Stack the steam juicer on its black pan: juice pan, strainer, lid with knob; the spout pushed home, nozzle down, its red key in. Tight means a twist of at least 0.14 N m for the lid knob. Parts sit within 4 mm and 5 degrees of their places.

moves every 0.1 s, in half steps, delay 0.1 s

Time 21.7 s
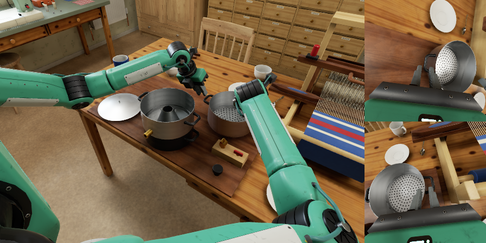C543 R569634404537578552581500442019e553592283 L523636440545587517577471444019e411609402

hold
R503508508 L507508502500498500500
R508520517 L515520506
R513530523 L519528508502498499500
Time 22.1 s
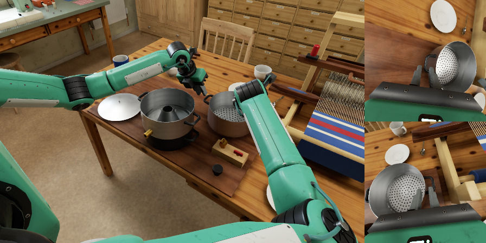C543 R570636405537578552581500442019e552593285 L524638441545588517578471445019e413609401

R515534524 L518532511
R511530522 L514528509
R509520516 L510520503
R504510509 L504512502
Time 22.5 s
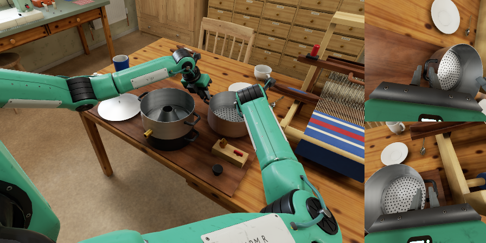C543 R573643410536578551582500442019e549594289 L528645443545587518578471445019e417609400

R502506503 L503506500
hold
hold
R497496500500500500481 L497496500500500500480
